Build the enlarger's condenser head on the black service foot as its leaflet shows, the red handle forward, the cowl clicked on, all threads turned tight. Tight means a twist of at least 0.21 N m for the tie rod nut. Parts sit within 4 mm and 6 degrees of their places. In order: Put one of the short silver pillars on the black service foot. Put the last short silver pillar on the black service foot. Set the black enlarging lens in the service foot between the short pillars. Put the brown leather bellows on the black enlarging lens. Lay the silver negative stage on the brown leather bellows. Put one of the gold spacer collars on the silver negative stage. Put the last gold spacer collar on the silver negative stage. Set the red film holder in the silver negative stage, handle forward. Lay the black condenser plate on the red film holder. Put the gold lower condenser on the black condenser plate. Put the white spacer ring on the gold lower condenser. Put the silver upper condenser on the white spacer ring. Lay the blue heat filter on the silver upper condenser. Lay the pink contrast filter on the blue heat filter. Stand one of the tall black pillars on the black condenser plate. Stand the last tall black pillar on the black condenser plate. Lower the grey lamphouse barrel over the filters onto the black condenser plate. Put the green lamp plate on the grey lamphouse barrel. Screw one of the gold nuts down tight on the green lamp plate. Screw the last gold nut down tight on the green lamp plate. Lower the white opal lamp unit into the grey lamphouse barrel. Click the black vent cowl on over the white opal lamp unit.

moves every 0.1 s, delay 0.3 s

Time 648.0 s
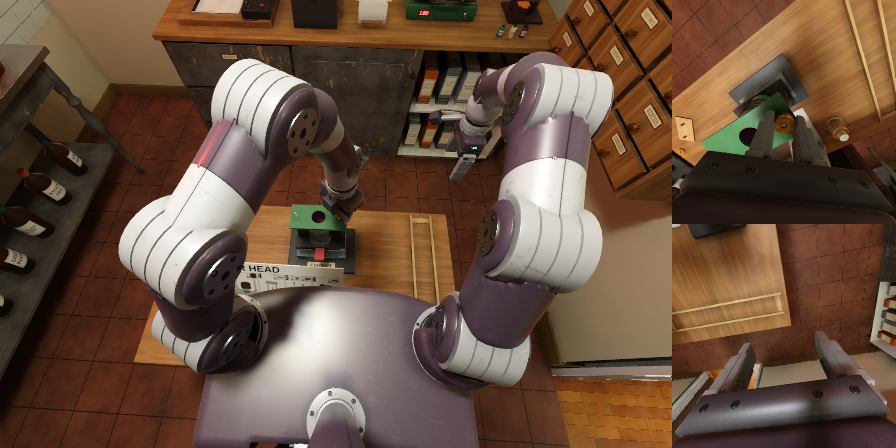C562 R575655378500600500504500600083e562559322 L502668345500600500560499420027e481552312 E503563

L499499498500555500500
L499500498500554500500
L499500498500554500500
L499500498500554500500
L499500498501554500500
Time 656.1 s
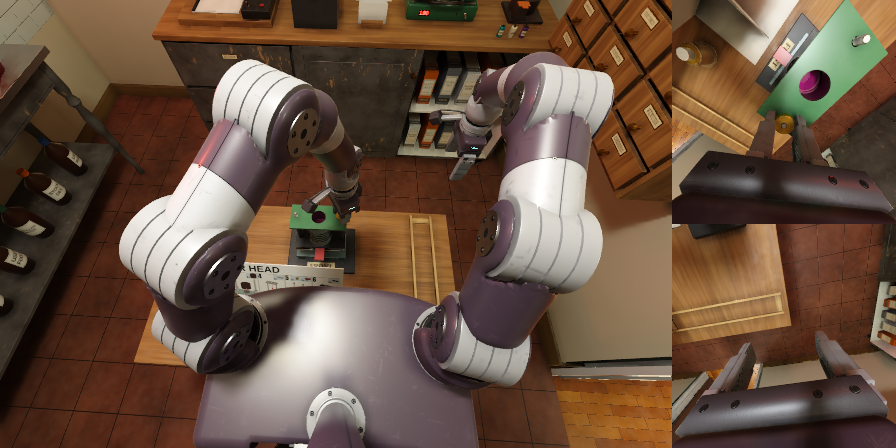C562 R575655378500600500504500600083e562559321 L502668345501600500465500594026e481553312 E503563

L499500498501555500500
L499500498501554500500
L499500498501554500500
L499500498501555500500
L499499498501554500500
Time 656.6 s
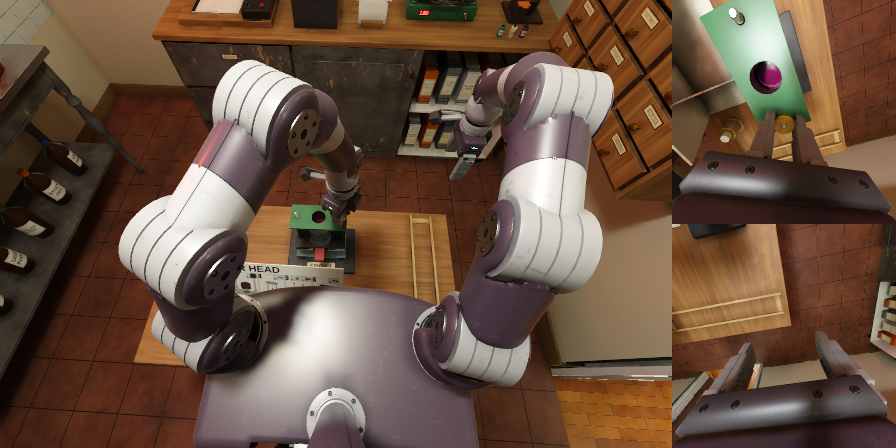C562 R575655378500600500504500600083e562559321 L502669345500600500563500577026e481553312 E503563

L499499498500554500500
L499499498500551500500
L499499498500531500500
L499499498500510500500
hold
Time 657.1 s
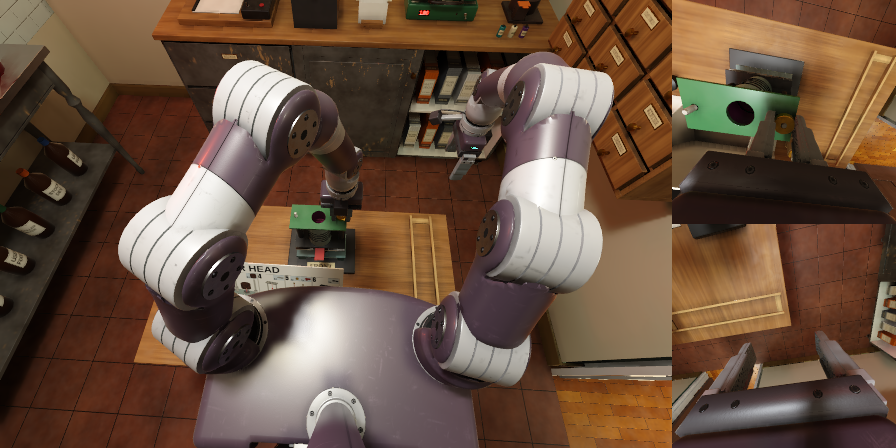C562 R575655378500600500504500600083e562559321 L502669345500600500599500485026e481553311 E503563

hold
L499499498500476500510
L499499498500453500500
L499499499500446499500
L500499500500445499500
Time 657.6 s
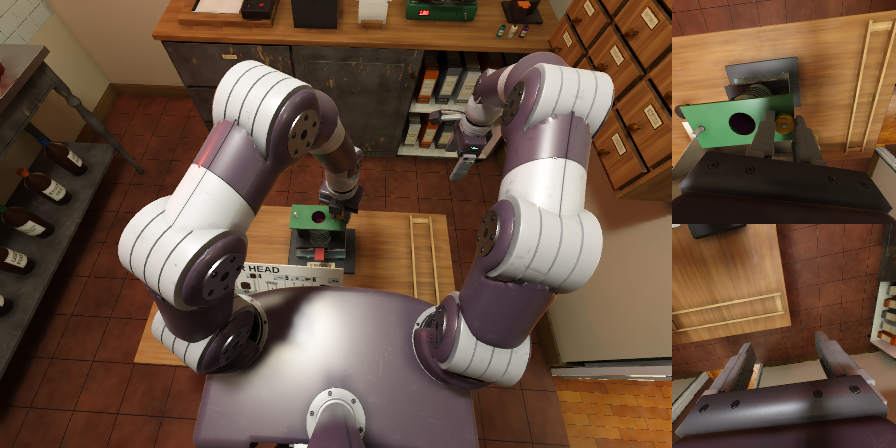C562 R575655378500600500504500600083e562559321 L502669345500600500596500472028e481553311 E503563

L500500500499445500500
L499500500499445500500
L499499499500445500500
L499499499500445500500
L499499499500445500500
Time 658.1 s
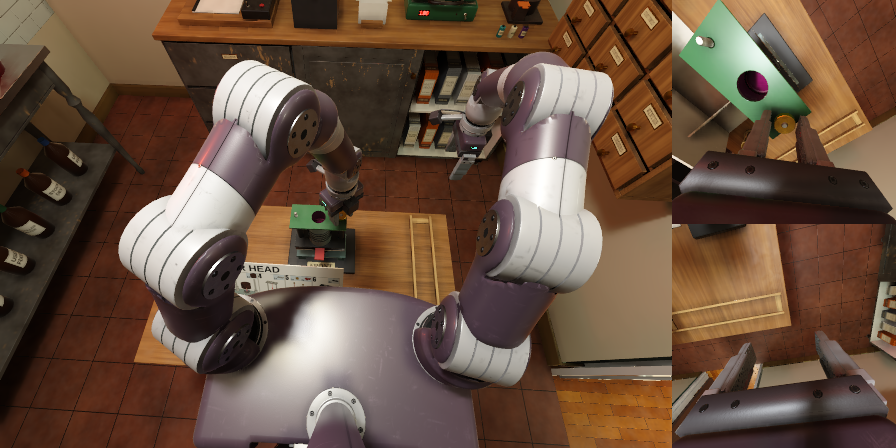C562 R575655378500600500504500600083e562559322 L502669345501600500573500569036e481553312 E503563

L499499499499445500500
L499499499499445500500
L499500499500445500500
L499500499500446500500
L499499499499445500500
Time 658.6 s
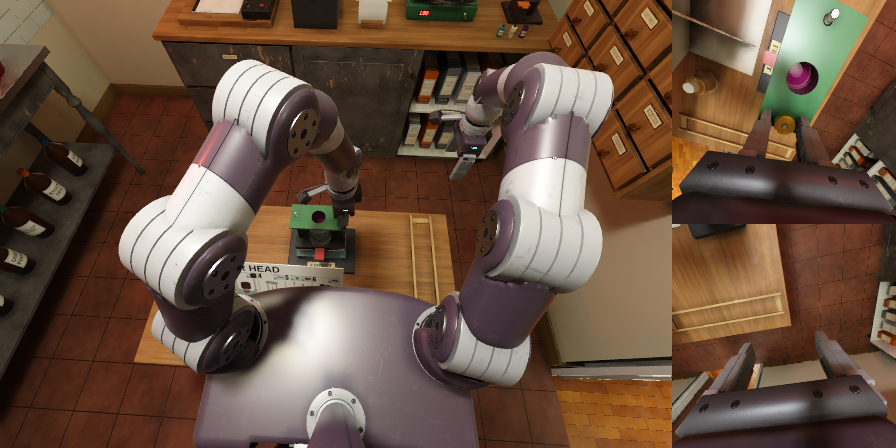C562 R575655378500600500504500600083e562559322 L502669345501600500475500597036e481553312 E503563

L499499499499445500500
L499499499500446500500
L499499499500445500500
L499499499500445500500
L499499499500446500500
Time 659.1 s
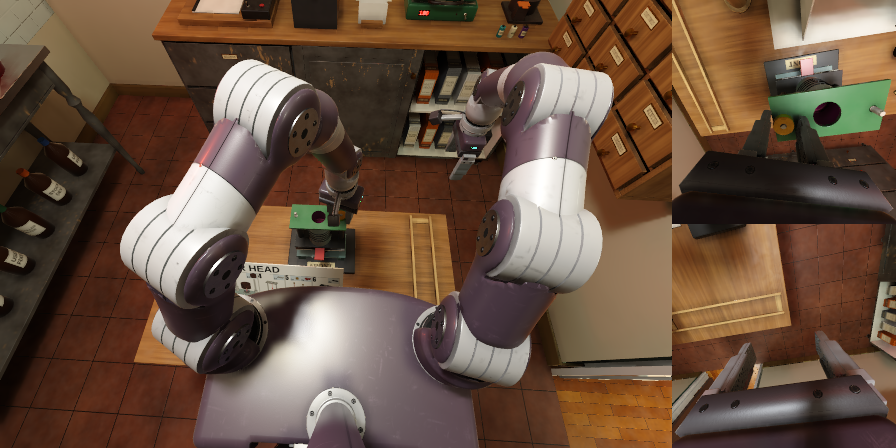C562 R575655378500600500504500600083e562559322 L502669345500600500404500527036e481553312 E503563

L500499499500445499500
L499499499500445499500
L499499499500445500500
L499500499500445500500
L499500498500450500500
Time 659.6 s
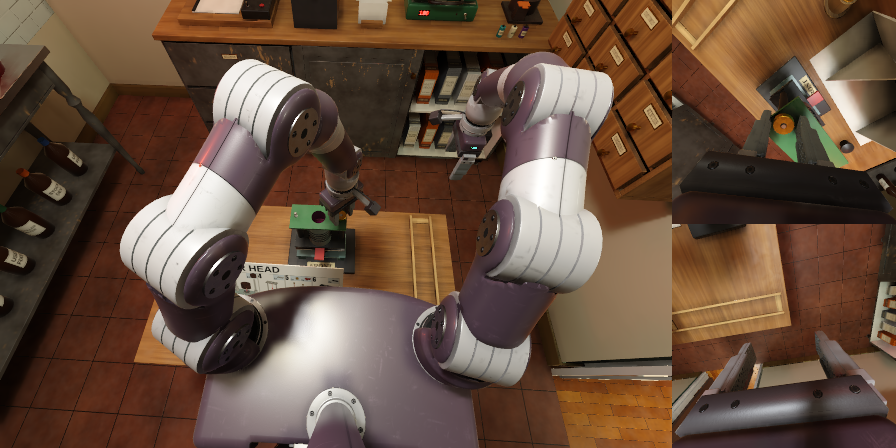C562 R575655378500600500504500600083e562559322 L502669345500600500437500422036e481553312 E503563

L499499499500469500500
L499499499500489500500
hold
hold
hold
